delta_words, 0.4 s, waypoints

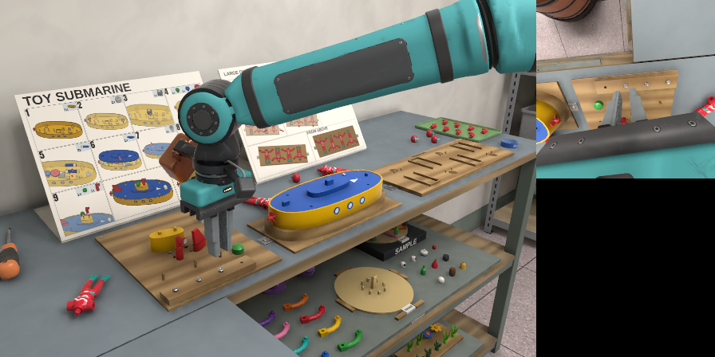R -81 398 692, 0 100 0, -68 0 -73, 15. Base. Camera 460, 0 38 93, 100 1 0

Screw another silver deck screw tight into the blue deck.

R down 18 open 4 B500500500
